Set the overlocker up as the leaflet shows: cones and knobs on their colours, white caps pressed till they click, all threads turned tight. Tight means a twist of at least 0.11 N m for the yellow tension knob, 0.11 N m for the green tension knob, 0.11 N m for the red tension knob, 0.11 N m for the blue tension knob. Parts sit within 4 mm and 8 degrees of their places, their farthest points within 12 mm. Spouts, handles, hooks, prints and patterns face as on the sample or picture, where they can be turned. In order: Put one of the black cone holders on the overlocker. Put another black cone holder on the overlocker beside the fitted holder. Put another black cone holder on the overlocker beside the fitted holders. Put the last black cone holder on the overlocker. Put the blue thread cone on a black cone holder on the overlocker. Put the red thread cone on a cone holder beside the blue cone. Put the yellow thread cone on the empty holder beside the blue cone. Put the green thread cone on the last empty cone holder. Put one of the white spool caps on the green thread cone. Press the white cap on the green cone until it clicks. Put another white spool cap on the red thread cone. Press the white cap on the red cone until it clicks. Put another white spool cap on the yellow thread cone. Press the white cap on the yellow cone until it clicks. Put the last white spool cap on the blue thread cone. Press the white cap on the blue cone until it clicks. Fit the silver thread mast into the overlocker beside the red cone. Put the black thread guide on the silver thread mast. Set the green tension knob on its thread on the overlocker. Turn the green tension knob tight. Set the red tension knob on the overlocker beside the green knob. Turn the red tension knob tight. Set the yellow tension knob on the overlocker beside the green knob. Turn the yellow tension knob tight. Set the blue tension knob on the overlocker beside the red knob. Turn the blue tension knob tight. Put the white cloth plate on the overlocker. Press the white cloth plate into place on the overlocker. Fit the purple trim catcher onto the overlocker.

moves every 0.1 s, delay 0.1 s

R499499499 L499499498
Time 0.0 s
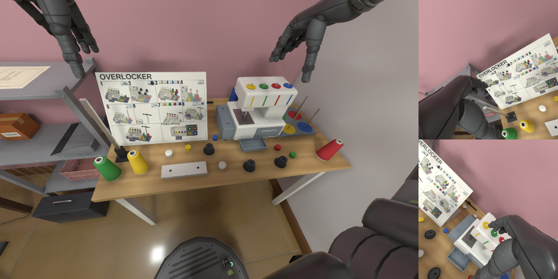C550 R551535343500600500467500595096t515488623i521606624m504606625r487607622l472604602e617532292 L443530325500600500533500405096t515512623i521394624m504394625r487393622l472396602e394511254

hold
Li501500500r500511501l500502501
R499498498 Li502500500m501500500r500542494l502524507
Li502500500m502500500r502564467l506554496
Lr503551448l507561468
Lr502524456l504538454
Lr501504479l502512463
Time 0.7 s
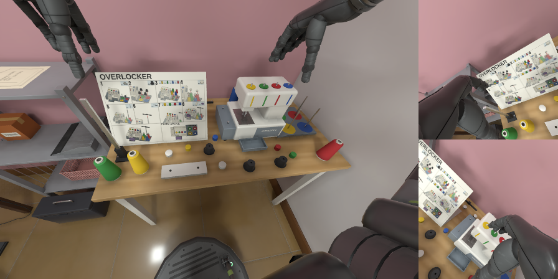C550 R551535343500600500467500595096t515488623i521606624m504606625r487607622l472604602e617531292 L443530325500600500533500405096t515512623i523394624m506394625r489457591l477450598e394511253

Ll500500483
Lr500499495l501500494
L500499499
Ri501500500r500489501l500498501 Lr500500498
Ri502500500m501500500r500458494l502476507 Lr500500499
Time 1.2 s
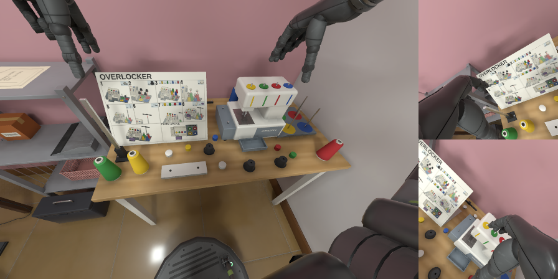C550 R551535343500600500467500595096t515488623i521606624m504606625r487607622l472604602e617531292 L443530325500600500533500405096t515512623i523394624m506394625r490460567l479461560e395511254

Rm502500500r502437467l506446496
Rm502500500r503449447l507439468
Ri501500500r502476456l505461455
Rr501496479l501489465
Rl500501483
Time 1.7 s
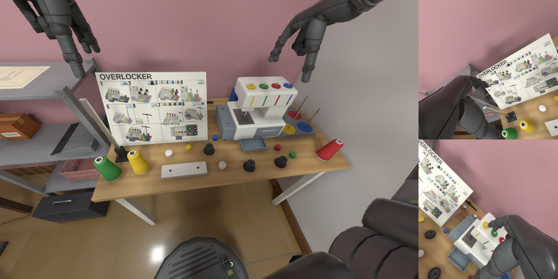C550 R551535343500600500467500595096t515488623i523605624m506606625r490540572l479538570e617531292 L443530325500600500533500405096t515512623i523394624m506394625r490460566l479461559e395511254

Ri500498501r500501495
R496504498t500506501i500491501m500494500l501500497
R491513497500499502500t500511501i500486501m500488500
R484525497499499503500t500511501i500488500m500488500
R478535496498499504500t500512500i500490499m500488500
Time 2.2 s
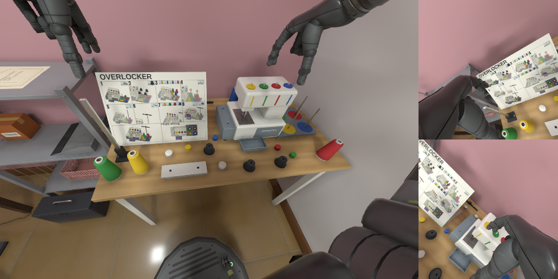C550 R548539342498600500467500594085t515496624i524594626m506598625r490540566l479539560e618534292 L443530325500600500533500405096t515512623i523394624m506394625r490460566l479461559e395511254

R474540496498499505500t500513500i500489500m500488500
R472543495498498506500t500512500i500495500m500488500
R472543495498498506500t500506500i500495500m500495500
R473543495498499505500t500501500i500499500e499507503
R472544495498499505500t500508500i500494500m500497500r500500499l500500498
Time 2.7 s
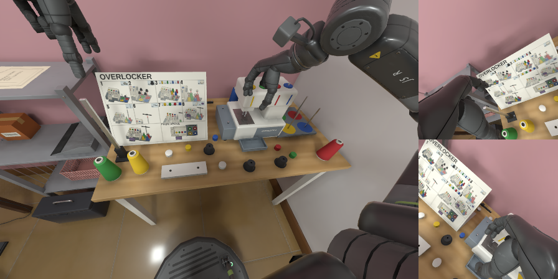C550 R535560341490599496464500593057t515511624i523583625m506583625r490540566l479539560e618539293 L443530325500600500533500405096t515512623i523394624m506394625r490460566l479461559e395511254

R472542495498498506500t500502500i500499500m500498500r500499500l500500499
R472544495498498506500t500506500i500496500m500496500r500500499
R473543495498498506500t500497500i500502500m501500500r500500501l500500501
R472543495498499505500
R472543495498499505500t500497500m500501500
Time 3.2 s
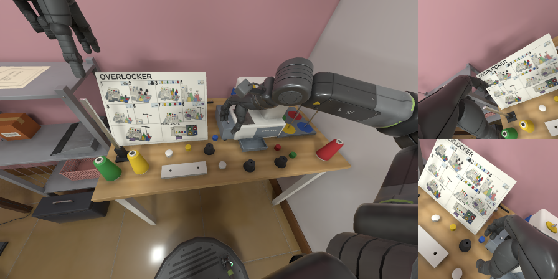C550 R520584338480598491461501592049t515515624i523579625m506580625r490540566l479539559e615544298 L443530325500600500533500405096t515512623i523394624m506394625r490460566l479461559e395511254

R473543496498498506500e484511516
R474542496498498506500
R478535496499499504500
R483526497499500503500
R490514498500500502500
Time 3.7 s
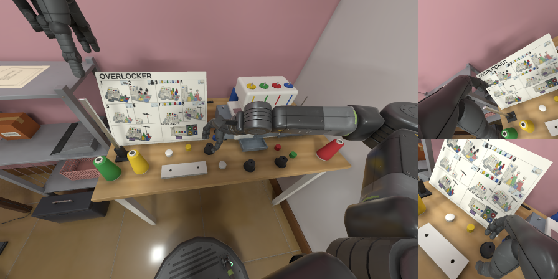C550 R505608336471595486458501591054t515512624i524581625m506581625r490540566l479539560e606552307 L443529325500600500533500405096t515512623i523394624m506394625r490460566l479461559e395510253

hold
R500499499
hold
hold
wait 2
R500497499
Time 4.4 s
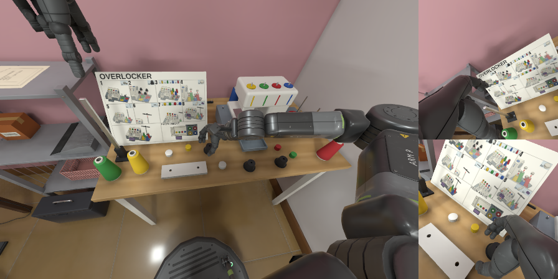C550 R503611336470594486458501591054t515512624i524581625m506581625r490540566l479539560e605553308 L443529325500600500533500405096t515512623i523394624m506394625r490460566l479461559e395510253

hold
hold
hold
R499497499 L499497498
R499492499e500500498 L500492498e500500503
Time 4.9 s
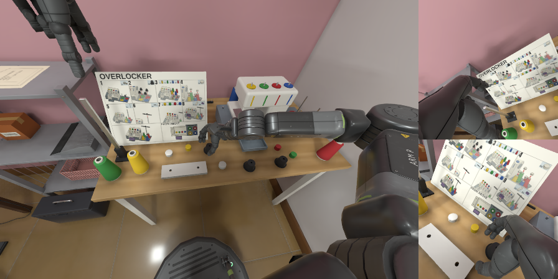C550 R503610336470594486458501591054t515512624i524581625m506581625r490540566l479539560e606553308 L443529325500600500533500405096t515512623i523394624m506394625r490460566l479461559e395510253

R500486499e501497496 L500486497501500500500e501498505
R500482498e501492494 L500482497e502494504
R500479498501500500500e500487494 L500479497e504490503
R500475499e500483494 L500475498e505485501
R500472499e500483494 L500473499e506484502
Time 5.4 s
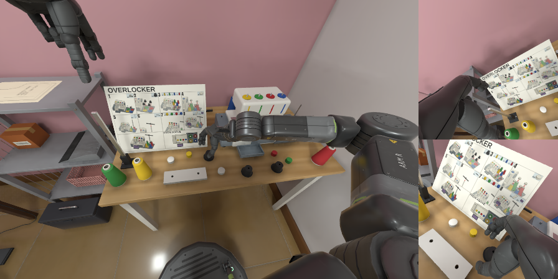C547 R501611341470594486458500591054t515512624i524581625m506581625r490540566l479539560e604559311 L441530329500600501533501406096t515512623i523394624m506394625r490460566l479461559e394517260

R499473499e499482495 L499474499e506483501
R499476499e499481495 L499476499e505483500
R500478499e499481495 L499477499e504483499
R500476500e499481495 L500476499e504482500
R499477499e499481496 L499477499e504482500
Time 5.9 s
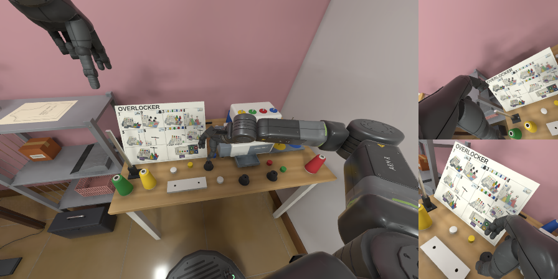C544 R498612349470594486458500591054t515512624i524581625m506581625r490540566l479539560e601563316 L438531337500600501533500406096t515512623i523394624m506394625r490460566l479461559e395522267

R499478499e499481496 L499479499e504483500
R500478499e499480496 L499478499e503482500
R500478499e500481496 L500478499e503482500
R500477499e499481497 L500477499e504482501
R499477499e499481497 L499478499e504483501
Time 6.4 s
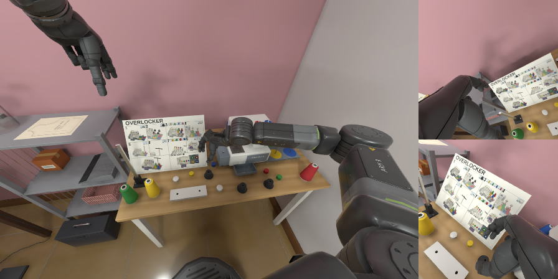C542 R496613353470594486458500591054t515512624i524581625m506581625r490540566l479539560e599566319 L437532341500600500533500406096t515512623i523394624m506394625r490460566l479461559e395526272

R499478499e499482498 L499479499e503483501
R499480499499500500500e499483498 L499480499e503484501
R500479499e499484498 L499480499e503485502
R500480499e500484498 L499480499e503485503
R500480499e499484498 L499480499500500500500e503485503
